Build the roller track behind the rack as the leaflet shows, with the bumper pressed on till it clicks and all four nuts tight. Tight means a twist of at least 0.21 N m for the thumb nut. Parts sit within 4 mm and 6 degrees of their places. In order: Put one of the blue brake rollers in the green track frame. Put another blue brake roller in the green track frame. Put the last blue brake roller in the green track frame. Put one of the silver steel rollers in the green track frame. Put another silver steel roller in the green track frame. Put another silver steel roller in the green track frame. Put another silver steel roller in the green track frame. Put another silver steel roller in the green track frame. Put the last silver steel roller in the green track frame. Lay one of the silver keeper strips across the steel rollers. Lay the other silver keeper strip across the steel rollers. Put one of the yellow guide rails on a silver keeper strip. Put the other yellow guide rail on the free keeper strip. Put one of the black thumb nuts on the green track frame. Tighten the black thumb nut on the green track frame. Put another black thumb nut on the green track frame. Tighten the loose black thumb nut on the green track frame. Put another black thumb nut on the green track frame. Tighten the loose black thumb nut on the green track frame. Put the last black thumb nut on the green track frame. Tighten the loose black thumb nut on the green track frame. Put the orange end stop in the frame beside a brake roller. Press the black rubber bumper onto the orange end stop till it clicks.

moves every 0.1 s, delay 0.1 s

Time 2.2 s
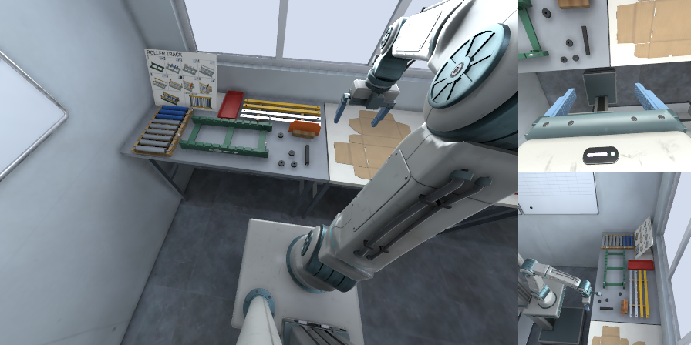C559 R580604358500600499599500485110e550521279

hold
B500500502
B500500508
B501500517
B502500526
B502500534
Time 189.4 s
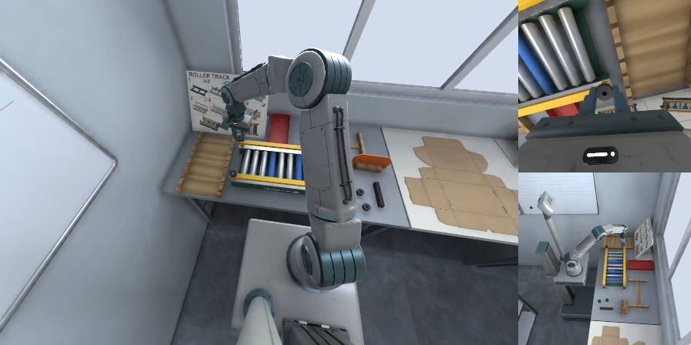C559 R479655388500600500406500534029e529551331

hold
hold
R501500502
R502501504
R503502505
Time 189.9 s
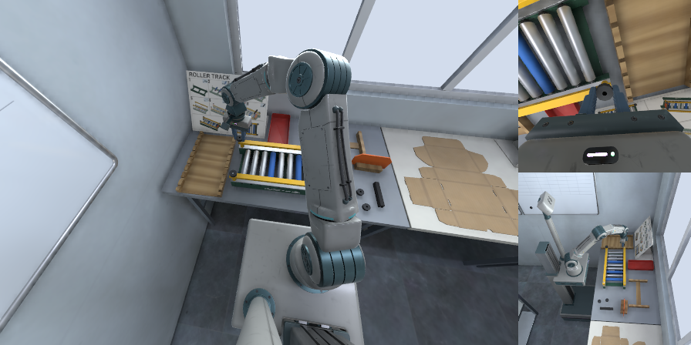C559 R479655388500600500406500534029e529552331

R503502505
R502501505
R502502505
R501503504
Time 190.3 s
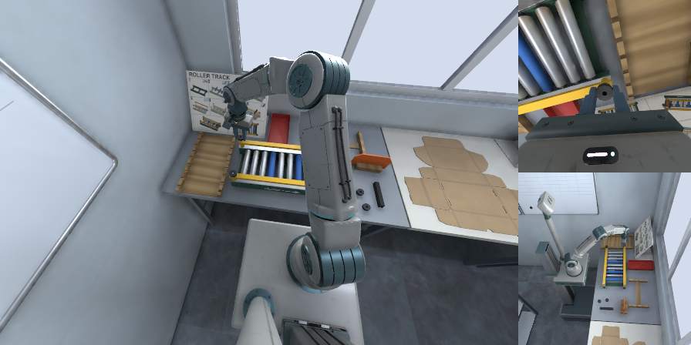C559 R480656391500600499406500534029e529553333

R501505503
R500505501
R500506500
R500506500
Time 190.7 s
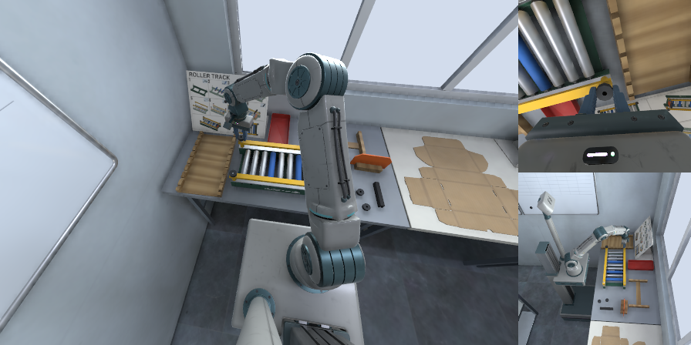C559 R480658392500600499406500534029e529554334

R501506500
R500505500
R500504500
R500500500
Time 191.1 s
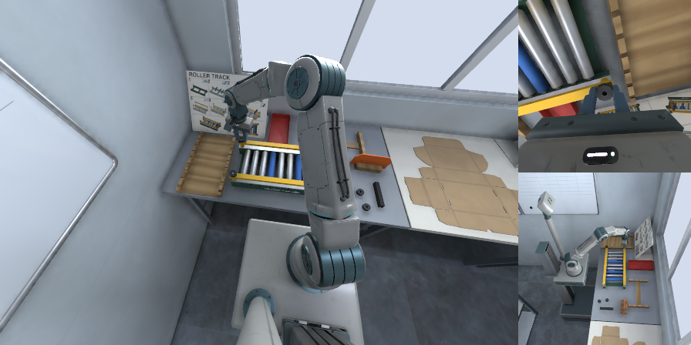C559 R480661392500600499406500534029e529555335

hold
hold
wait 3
R500500500500521500500
R500500500500543500500
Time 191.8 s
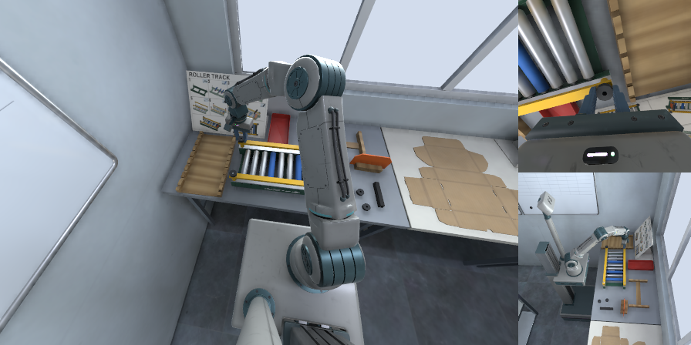C559 R480661392500600499407500536029e529555335

R500500500500553500500
R500500500500554500500
R500500500500554500500
R500500500500554500500
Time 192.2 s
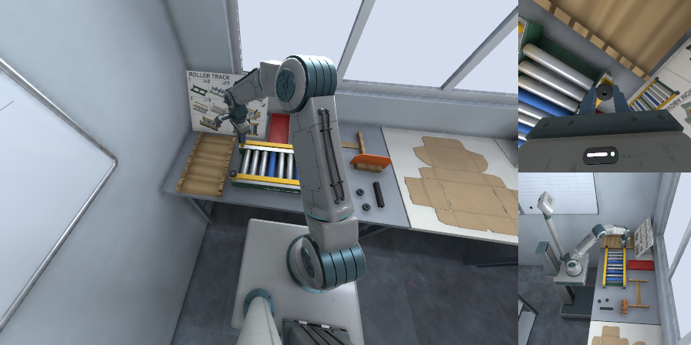C559 R480661392500600500448500586029e523553332

R500500500500554500500
R500500500500554500500
R500500500500553500500
R500500500500553501500
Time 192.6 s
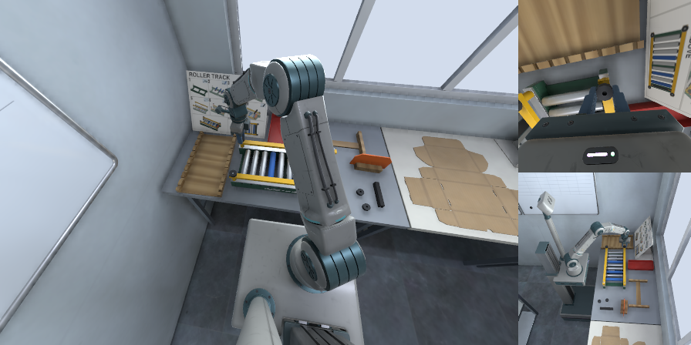C559 R481661392501600500533500594029e517552329

R500500500500554501500
R500500500500554501500
R500500500500554501500
R500500500500554501500
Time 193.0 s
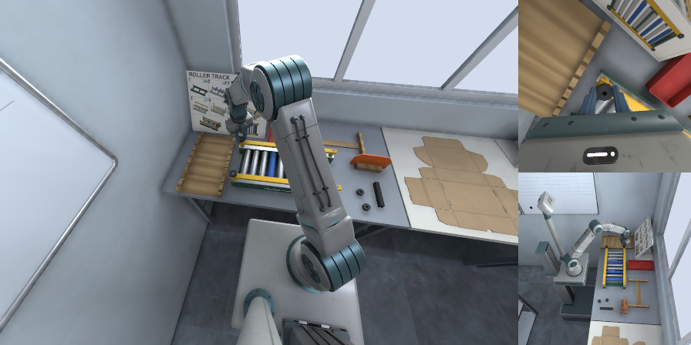C559 R481661392501600500585500553029e510552326

R500500500500554501500
R500500500500554501500
R500500500500554501500e482503492
R500500500500554501500
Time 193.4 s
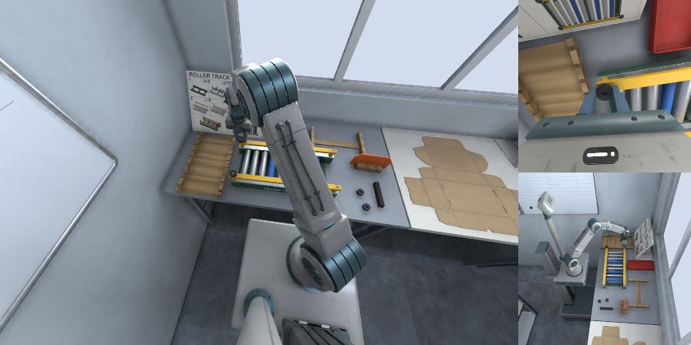C559 R481661392501600499595499468029e504552323

R500500500500553501500
R500500500500553501500
R500500500500554501500
R500500500500554500500
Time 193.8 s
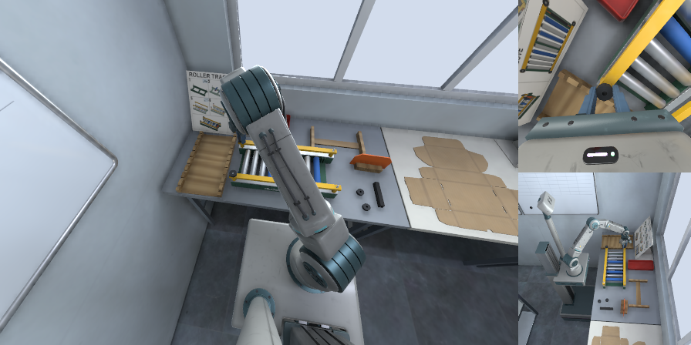C559 R481661392500600499554499416029e497554320

R500500500500554500500
R500500500500554500500
R500500500500554500500
R500500500500550500514
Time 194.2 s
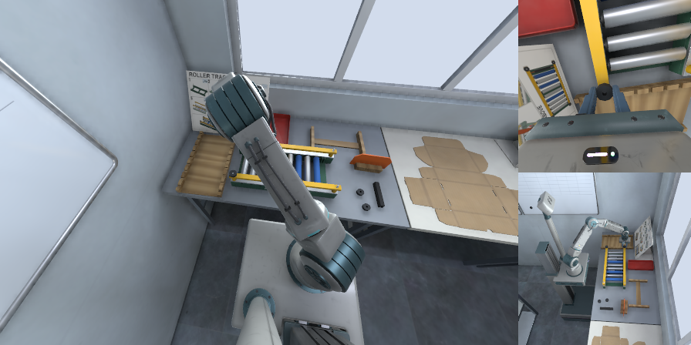C559 R481661392500600500469500405029e490557317

R500500499500532500513
R500500499500513500500
hold
R501500500499496500500
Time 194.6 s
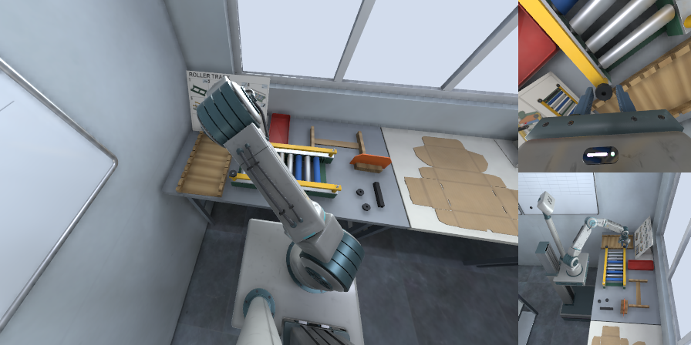C559 R480661392500600500435500424042e487559315

R500500500500477500500
R500500501500457500500
R500500500500447500500e512494505
R501500500500445500500
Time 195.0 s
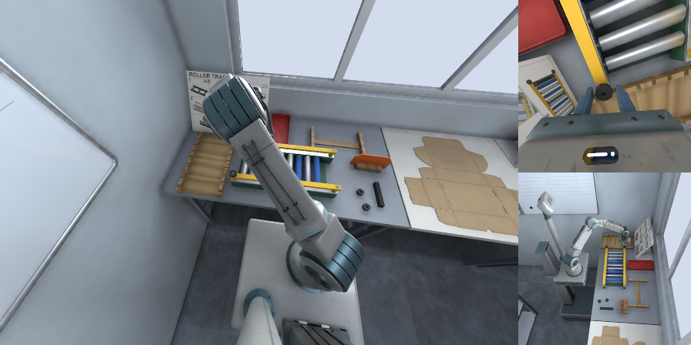C559 R480661392500600499471499404042e489557317

R500500500500445500500
R500499500500445500500
R500499500500445500500
R500499500500445500500
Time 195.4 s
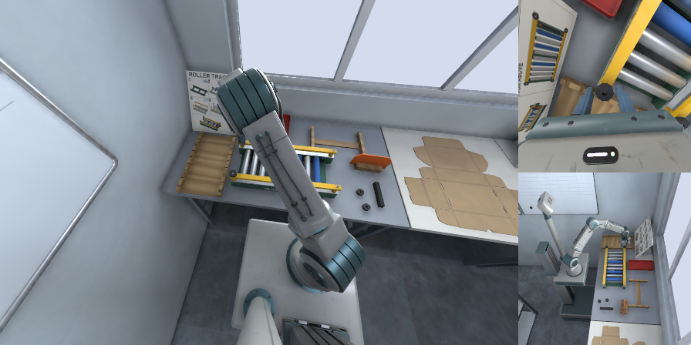C559 R480661392500600499548499412042e495555319

R501500500500445500500
R501500500500445500500
R500500500500445500500
R500500500500445500500
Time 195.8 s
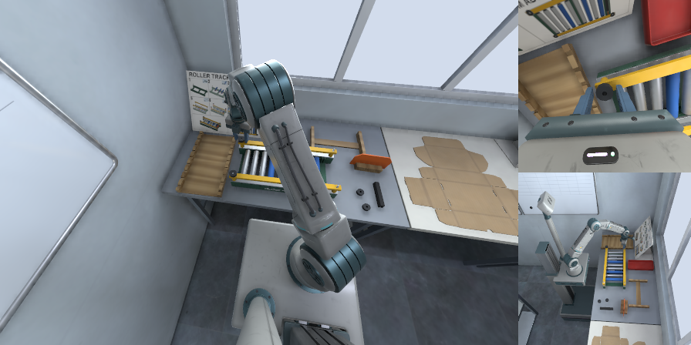C559 R481661392501600499596499473042e502553322

R500500500500445500500
R501500500500445500500
R500499500500445500500
R500500500500445500500
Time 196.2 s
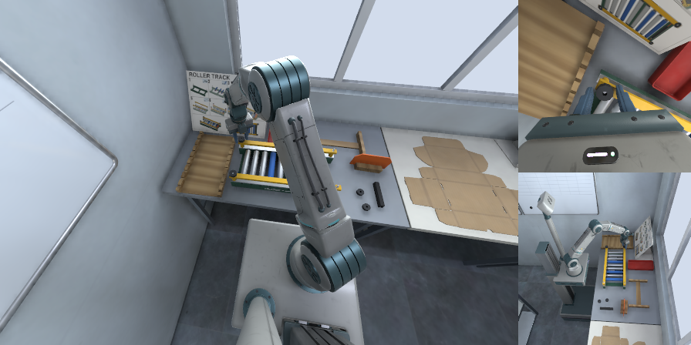C559 R481661392500600499586500551042e509552325

R500500500500445500500
R501500500500445500500
R501500500500445500500e513502506
R500500499500445500500
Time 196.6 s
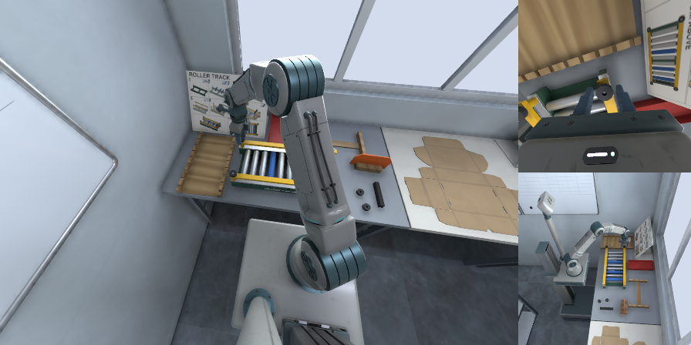C559 R481661392500600499534500594042e516552329

R500500499500445500500
R501500500500446500500
R501500501500446500500
R499500500500445500500
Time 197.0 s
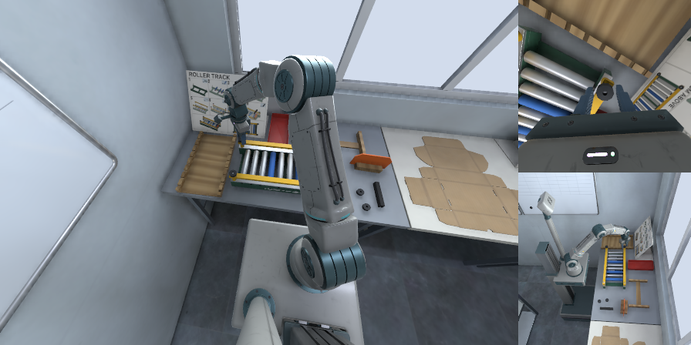C559 R481661392500600499456501590042e522553331

R500500500500445500500
R501500500500445500500
R500500500500445500500
R500500500500449500500
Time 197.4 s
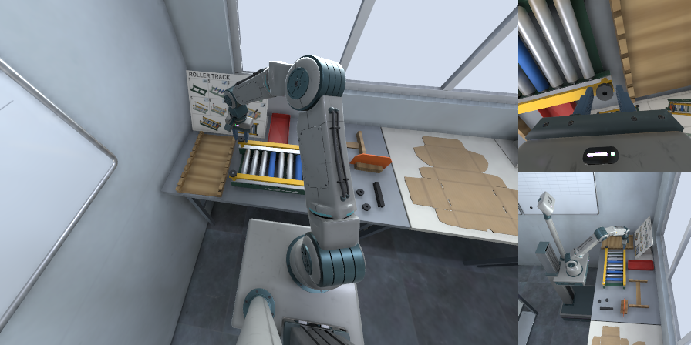C559 R481661392501600499402501522042e529556335

R500500500500467500500
hold
hold
R500500499500500500460
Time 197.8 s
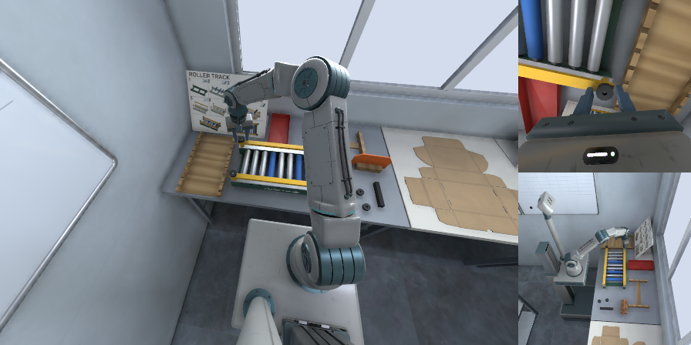C559 R480661392501600499402501483042e533558337

R500500500500500501460
R500500500500500501470
hold
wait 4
R500500500500522500500
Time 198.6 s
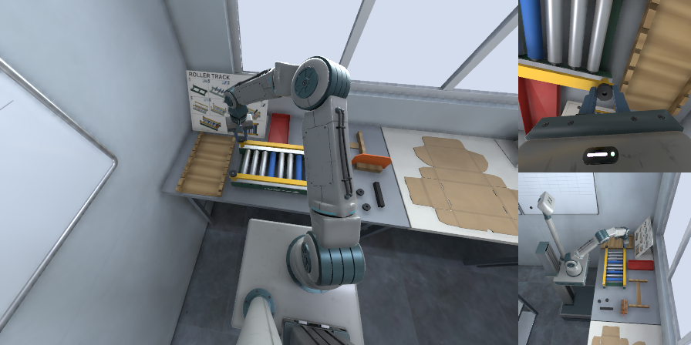C559 R480661392500600499402500483029e533558337

R500500500500545500500
R500500500500555500500
R500500500500555500500
R500500500500555500500
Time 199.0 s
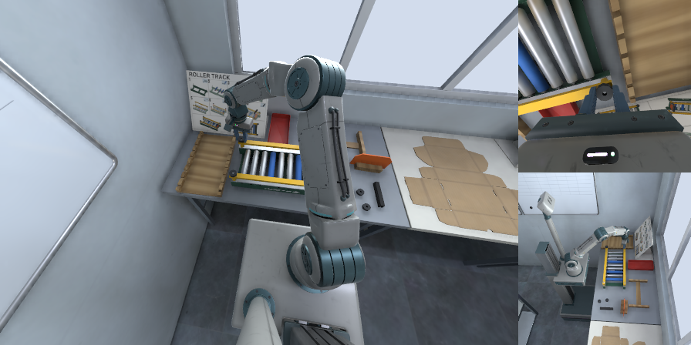C559 R480661392500600499409501542029e529556335

R500500500500555500500
R500500500500555500500
R500500500500555500500
R500500500500555500500
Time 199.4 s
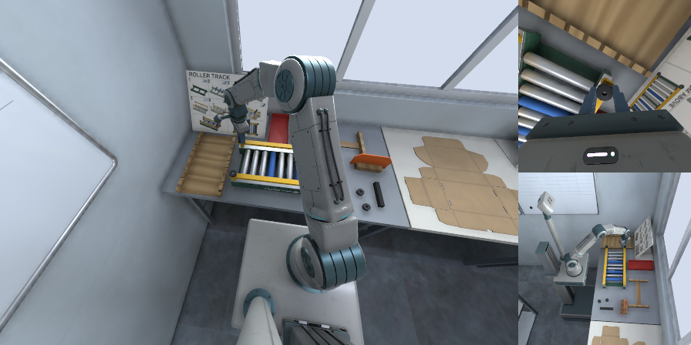C559 R480661392500600499467501594029e523554332

R500500500500555500500
R500500500500555500500e481497491
R500500500500555500500
R500500500500555500500
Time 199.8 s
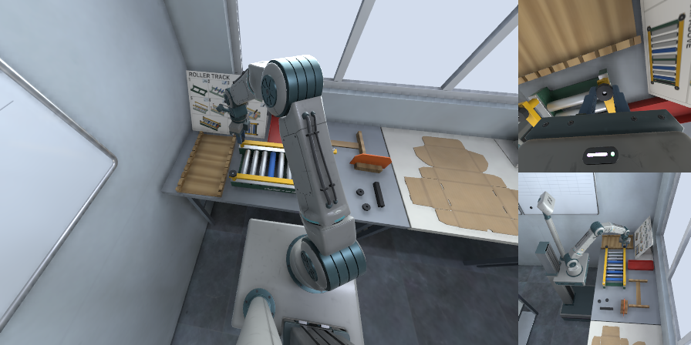C559 R480661392500600499535501594029e516552328

R500500500500555500500
R500500500500555500500
R500500500500555500500
R500500500500555500500
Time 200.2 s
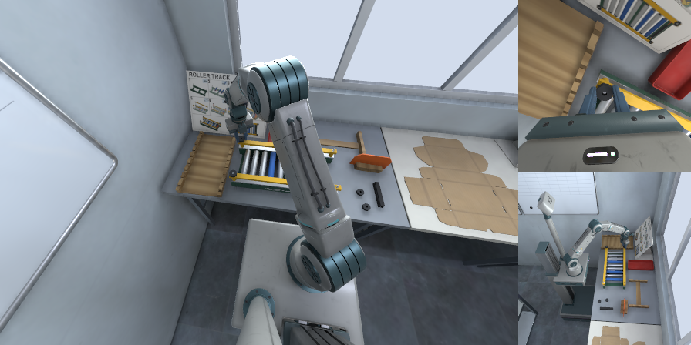C559 R481661392500600499591500540029e509552325

R500500500500555500500
R500500500500555500500
R500500500500555500500
R500500500500555500500
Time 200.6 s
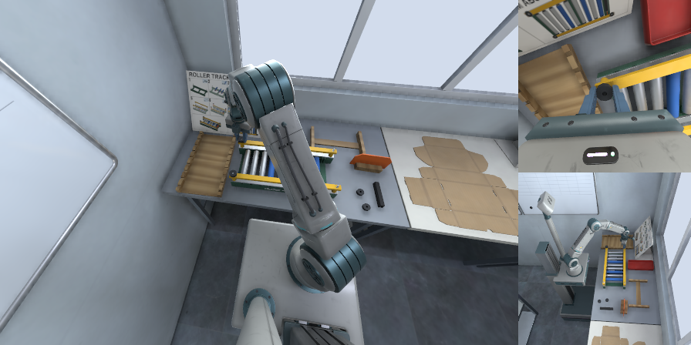C559 R481661392500600499589499454029e502553322

R500500500500555500500
R500500500500555500500
R500500500500555500500e481507491
R500500500500555500500
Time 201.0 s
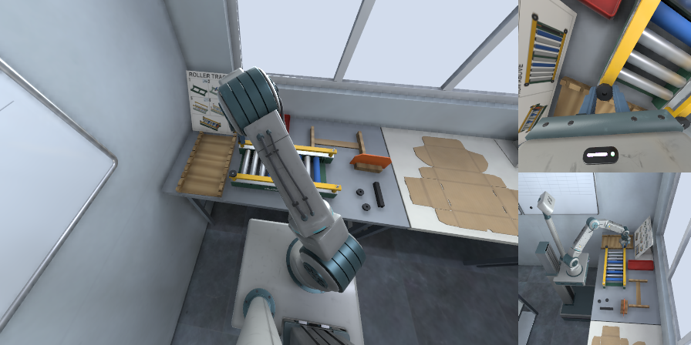C559 R481661392500600499529499404029e496555319

R500500500500555500500
R500500500500555500500
R500500500500551500515
R500500500500533500513
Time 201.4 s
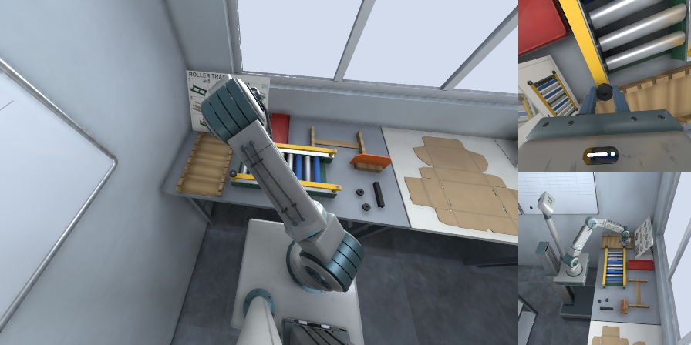C559 R481661392500600499461500408029e488558316

R500501499500513500500
hold
R500500500500496500500
R500499500500478500500
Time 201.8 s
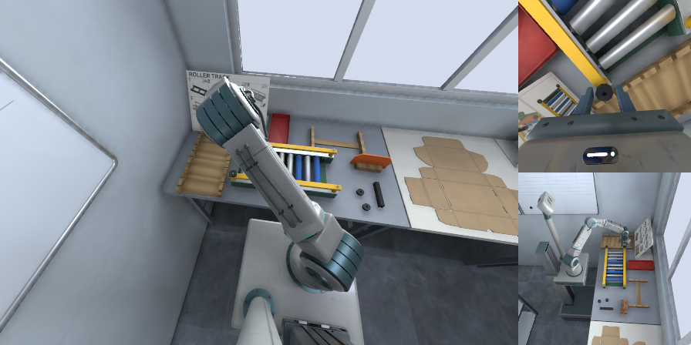C559 R481661392500600499436500423042e486559315

R500499500500458500500
R501500500500447500500
R501500500500444500500
R500500500500444500500
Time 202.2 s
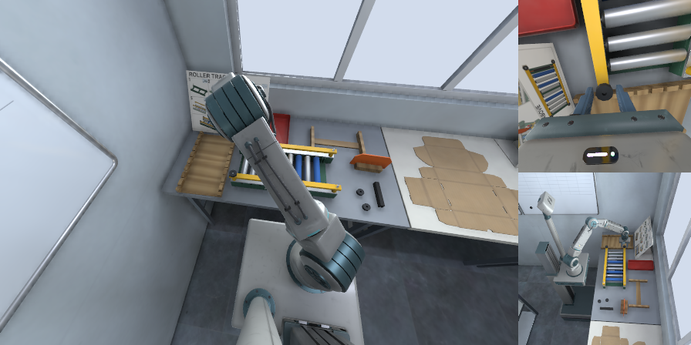C559 R480661392500600499490500400042e490557317

R500499500500445500500
R500499500500445500500
R500500500500445500500
R500500500500445500500e513497507
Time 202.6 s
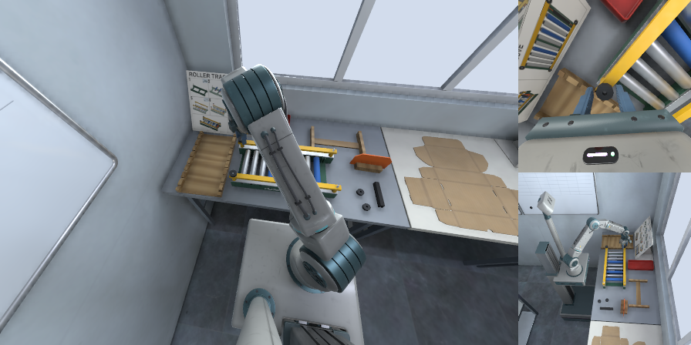C559 R480661392501600500565499424042e498554320

R500500500500445500500
R500499500500445500500
R501500500500445500500
R501500500500445500500
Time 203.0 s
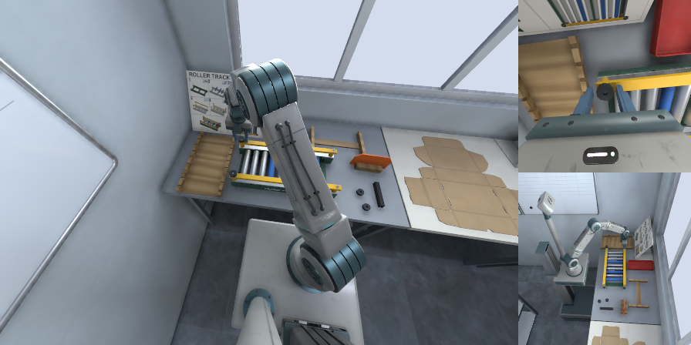C559 R480661392500600500600500493042e504553323

R500500499500445500500
R500500500500446500500
R501500500500446500500
R501500500500445500500
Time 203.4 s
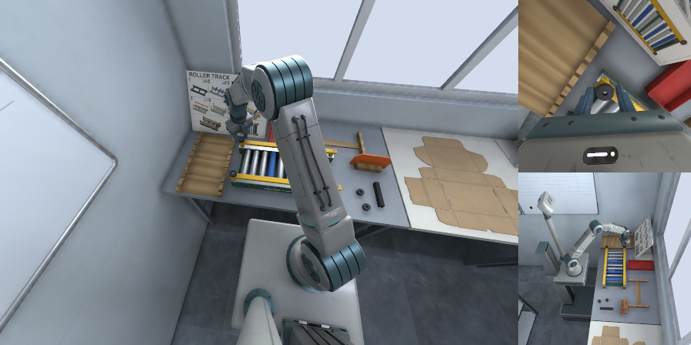C559 R480661392500600499575500566042e511552326

R500500500500445500500
R500500500500445500500
R500500500500445500500
R501500500500445500500
